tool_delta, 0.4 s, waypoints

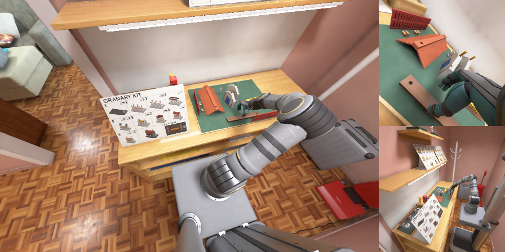R 331 641 505, 2 100 -8, -23 8 97, 45, tips 12 11 105, 18 68 106, 3 68 106. Base. Head -15 58. Camera 716, 0 85 53, 100 0 0

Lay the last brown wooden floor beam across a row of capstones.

R463501518504500500501t500500500i500500500m500500500 B500500500
